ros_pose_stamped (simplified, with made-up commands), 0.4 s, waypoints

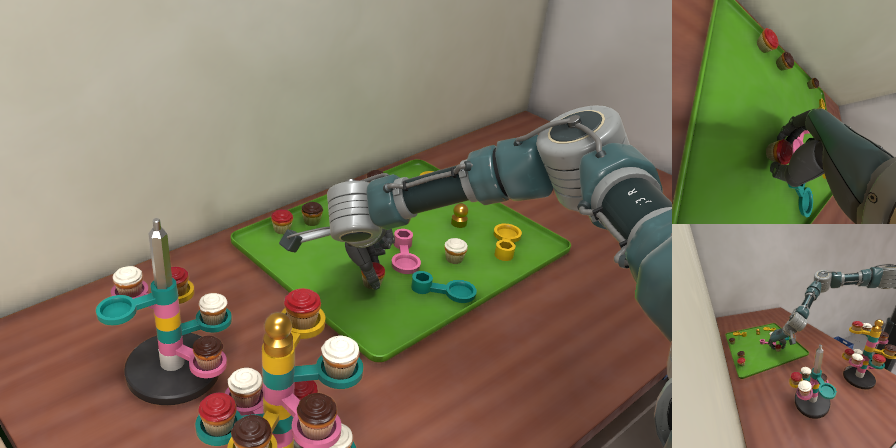R 476 -609 32, -31 -15 -94, 44 -90 0, 34, tips 15 22 124, 23 70 125, 6 72 125, -10 40 62, -21 39 56. Base. Camera 228 339 778, 26 -79 -56, -94 -34 4
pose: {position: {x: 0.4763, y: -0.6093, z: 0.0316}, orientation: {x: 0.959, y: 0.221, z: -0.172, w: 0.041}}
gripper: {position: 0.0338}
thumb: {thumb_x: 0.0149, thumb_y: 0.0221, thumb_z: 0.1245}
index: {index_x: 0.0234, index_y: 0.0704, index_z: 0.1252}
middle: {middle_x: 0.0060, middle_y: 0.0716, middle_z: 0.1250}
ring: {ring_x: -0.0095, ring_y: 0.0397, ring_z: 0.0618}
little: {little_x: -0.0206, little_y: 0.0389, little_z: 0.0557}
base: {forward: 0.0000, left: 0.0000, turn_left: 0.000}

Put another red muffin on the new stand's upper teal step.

pose: {position: {x: 0.4958, y: -0.5929, z: 0.0702}, orientation: {x: 0.951, y: 0.254, z: -0.171, w: 0.046}}
gripper: {position: 0.0182}
thumb: {thumb_x: 0.0156, thumb_y: 0.0267, thumb_z: 0.1234}
index: {index_x: 0.0235, index_y: 0.0673, index_z: 0.1252}
middle: {middle_x: 0.0060, middle_y: 0.0676, middle_z: 0.1250}
ring: {ring_x: -0.0096, ring_y: 0.0403, ring_z: 0.0606}
little: {little_x: -0.0203, little_y: 0.0394, little_z: 0.0546}
